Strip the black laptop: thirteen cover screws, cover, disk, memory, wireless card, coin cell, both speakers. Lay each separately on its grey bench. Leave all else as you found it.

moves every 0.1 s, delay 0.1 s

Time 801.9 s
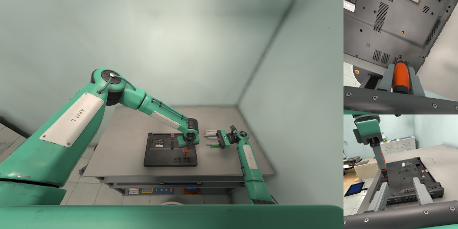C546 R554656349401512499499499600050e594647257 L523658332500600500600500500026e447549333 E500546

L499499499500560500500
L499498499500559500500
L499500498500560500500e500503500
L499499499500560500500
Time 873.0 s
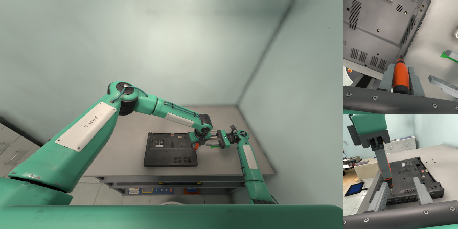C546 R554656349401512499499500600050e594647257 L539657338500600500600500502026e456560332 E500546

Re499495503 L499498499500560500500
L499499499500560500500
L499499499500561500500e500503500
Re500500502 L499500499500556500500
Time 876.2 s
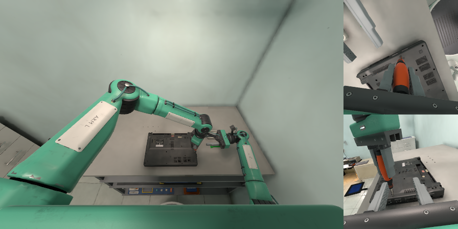C546 R554657349401512499499500600050e594647258 L539659338500600499450499413026e457559332 E500546

L498505498501483500500
L498505499500485500500
L498505499500486500500
L498504499500486500500e502501499
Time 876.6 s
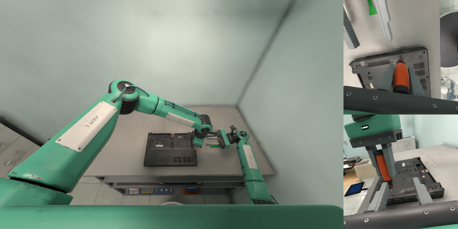C546 R554657349401512499499499600050e594647258 L539659338500600500470500405026e457560332 E500546

Re500499502 L498505499500485500500e506497499
Re499503502 L501505495500486500500e521476496
L500504496500487500500e541448488
L499500499500492500500e533460489
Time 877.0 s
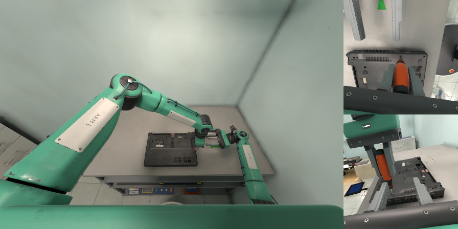C546 R555657349401512499499500600050e595647257 L540659338500600500488500401026e466547330 E500546

L499498499
L498497499500498500500
hold
hold
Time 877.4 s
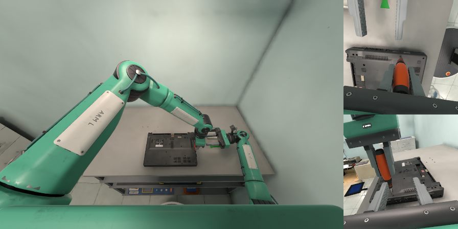C546 R554657349401512499499500600050e594647257 L539658338500600499492499400026e468542328 E500546

hold
hold
L500499499500504500500e497508502
L499500499500525500500e481529508
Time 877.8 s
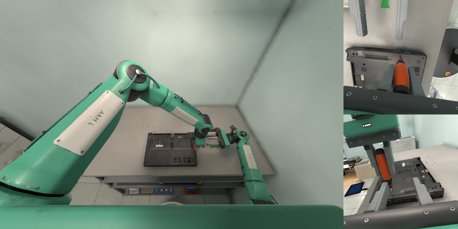C546 R554657349401512499499500600050e594647257 L539658338500600500490499401026e467543329 E500546

Re501499502 L499500499500547500500e470544511
L498499500500557500500
L498499500500559500500
L500500498500561500500e497507500
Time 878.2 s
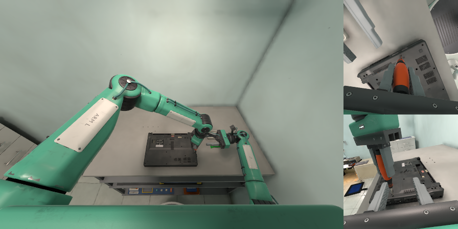C546 R555657349401512499499500600050e594647257 L539658338499600500422499437026e459556331 E500546

Re500499502 L500499498500560499500
L499499499500560499500e499503500
Re500504502 L498500499500560500500
L499498499500560500500
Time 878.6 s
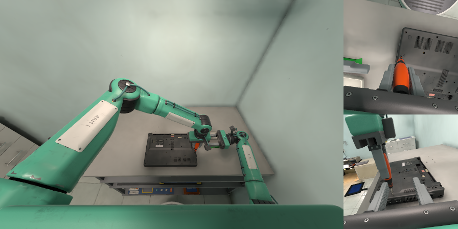C546 R554658349401512499499499600050e594647257 L539659338500600500402500521026e458558332 E500546

L499500498500560500500e500505500
L500498500500560500500
L499499499500560500500
L499500498500559500500e498505500
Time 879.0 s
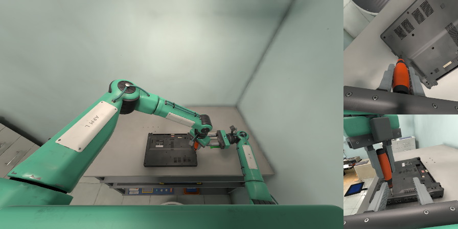C546 R554658349401512499499499600050e594647257 L539659338500600499456501590026e457560332 E500546

L499499499501559500500e499502500
L499498500500561500500e501501500
L499498500500561500500
L499499499500560500500e500503500
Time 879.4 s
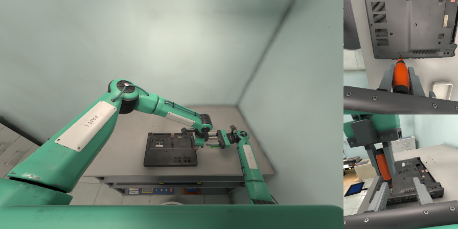C546 R554656349401512499499500600050e594647257 L539658338499600500542501591026e456559332 E500546

L499499498500560500500
L499499499500560500500e500503500
Re500495503 L499499499500560499500e500502500
L500499499500560499500
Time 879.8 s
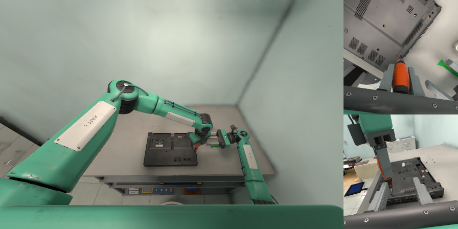C546 R554656349401512499499500600050e594647257 L539658338500600500597501524026e456559332 E500546

L500499499500560500500e502502499
Re499500502 L499500499500560500500
L499499499500561500500
L499499499500560500500e499502500
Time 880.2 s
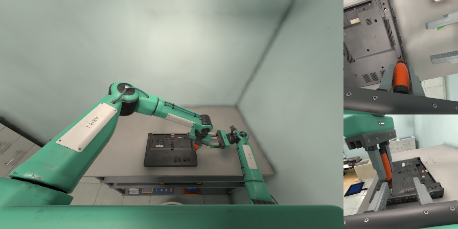C546 R554657349401512499499500600050e594647257 L539659338499600500580500439026e456562332 E500546

L499498499500556499500
L499502499500536499500
L499505499500509500500
L499504499500477500500e504502499
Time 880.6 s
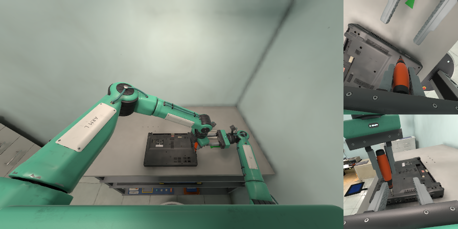C546 R554656349401512499499499600050e594647257 L539659338500600500539500408026e456562332 E500546

L499504499500452500500e503501499
Re500501502 L498504499500441500500e502502500
L498504499500439500500e501504500
L498504499500439500500e501505500
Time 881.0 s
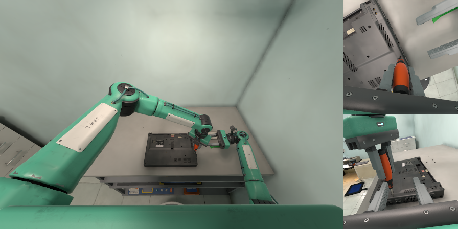C546 R554657349401512499499500600050e594647258 L539659338500600500592500461026e456561332 E500546

L498504499500438500500e501503499
Re500498502 L499504498500439500500e502503499
L499504498500439500500e502503499
Re500503502 L499504498500438500500e501503500
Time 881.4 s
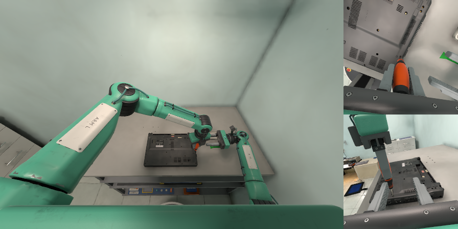C546 R554658349401512499499500600050e594647258 L539659338499600500588500547026e457561332 E500546

L499504499499438499500e501503500
L499504498500438499500e501504500
L499504498500439499500e501504500
L499504498500439499500e500503500
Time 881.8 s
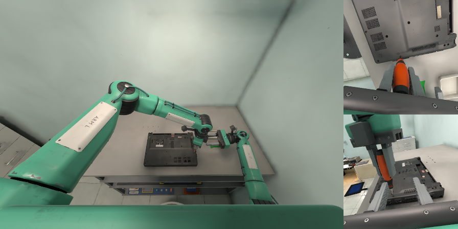C546 R555656349401512499499499600050e594647258 L539659338499600500518500598026e457560332 E500546

L500504498500438499500e501503500
Re500497502 L500504499500437499500e502502499
L500504499500438499500e502501499
Re500497502 L500504499500439499500e501502499
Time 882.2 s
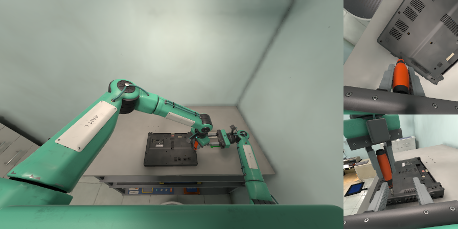C546 R555657349401512499499499600050e594647258 L539659338499600500434500575026e457560332 E500546

L499504498500438499500e501503500
L500504499500438499500e500504500
L500504499500438499500e501502500
Re500500502 L500504499501439499500e503501499
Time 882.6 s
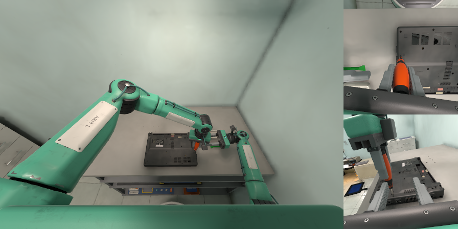C546 R555656349401512499499499600050e595647258 L539658338499600499400499496026e458558332 E500546

L500504499501438499500e502500499
Re499496502 L500505499501438499500e502501499
L499505499501440499500e501503500
L499504500500455499500e502502500
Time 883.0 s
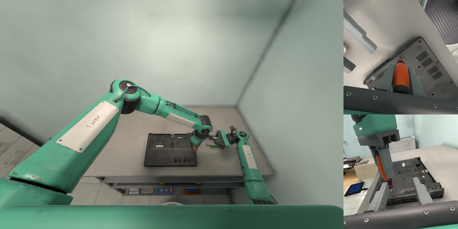C546 R554657349401512499499499600050e594647258 L539659338499600500440500420026e459557332 E500546

L499505500500471499500e501503500
Re500498502 L499505499500478500500e502503499
L499505499501479500500
L499504499500480500500e503498499
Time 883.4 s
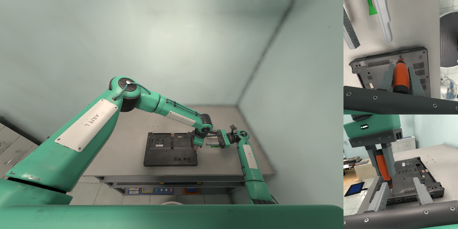C546 R555657349401512499499499600050e594647258 L539659338499600499472499404026e459557332 E500546

Re499501502 L500505497500481499500e524471494
L499502499500486499500e530461491
L500499499501493500500
L499497499
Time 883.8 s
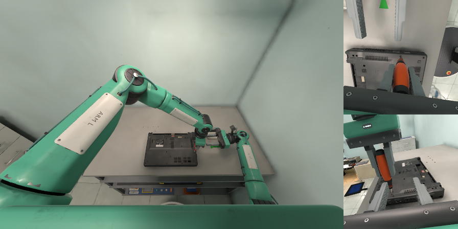C546 R554657349401512499499500600050e594647258 L539658338500600500491500400026e466545329 E500546

hold
hold
hold
L500499498500525500500e483528507
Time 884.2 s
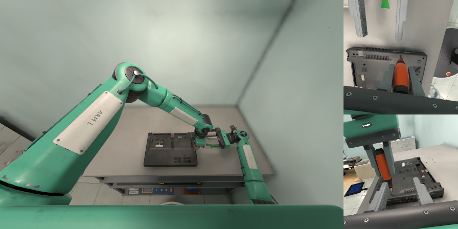C546 R554656349401512499499500600050e594647257 L539658338500600500492500400026e467544329 E500546

L499499499500550500500e476537509
L497500500500559500500
L498499500500559500500e495510501
L500499498500560500500
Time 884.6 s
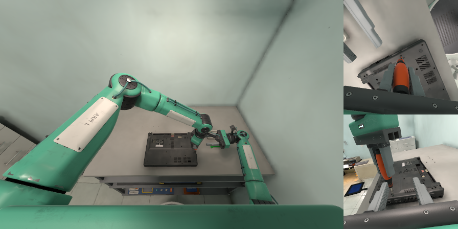C546 R554656349401512499499500600050e594647257 L539658338500600500423500436026e460554331 E500546

L500499498500561500500e499505500
Re501499502 L499499499500559500500
L498499499500559500500
L498500499500560500500e498506500
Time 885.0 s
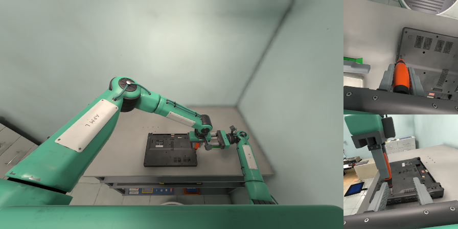C546 R554657349401512499499500600050e594647257 L539658338500600500402500521026e458557332 E500546

Re500499503 L499499500500560500500
L499499499500560500500e500504500
L499500498500561500500
L499498499500561500500e499503500
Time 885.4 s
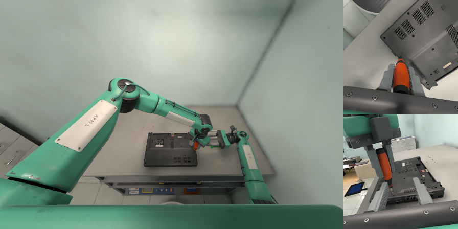C546 R554657349401512499499500600050e594647257 L539658338500600500455500589026e457558332 E500546

L499499499500560500500
L499499499500560500500e500504500
L499499499500560500500
L500499499500560500500e500501499
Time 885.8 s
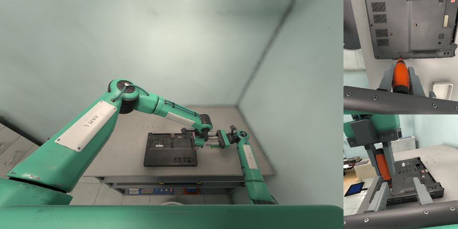C546 R554656349401512499499500600050e594647257 L539658338499600499542501591026e457559332 E500546

Re499498503 L499499499500560499500
L499499499500560499500e500502500
L499500499500560500500
L500498500500560500500e501503500
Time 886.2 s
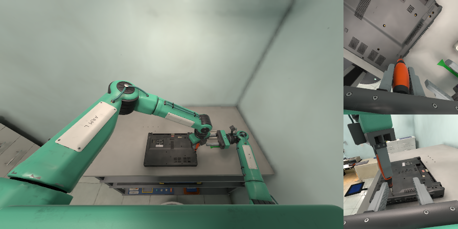C546 R554657349401512499499499600050e594647257 L539659338500600500597501525026e456560332 E500546

Re501503502 L499500499500561500500
L499498499500560499500
L499498498500560499500e499502500
L499500498500559500500
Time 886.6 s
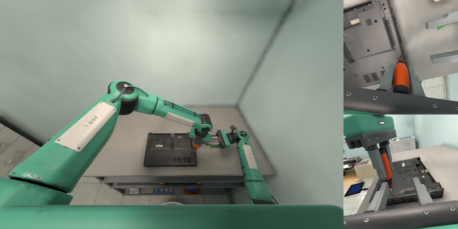C546 R554657349401512499499500600050e594647257 L539658338500600499579500439026e456560332 E500546

L500499499501556500500e501503500
Re500499503 L499502499500535500500
L499505499500509500500
L499504499500477500500
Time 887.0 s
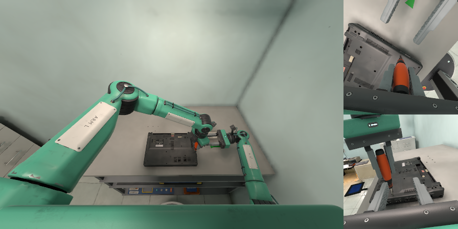C546 R554657349401512499499499600050e594647257 L539659338499600500539500408026e456561332 E500546

L499504499500453499500e500504500
L498504500500441499500e501503500
L498504499500439500500e501504500
Re500498502 L499504499500438500500e502503499
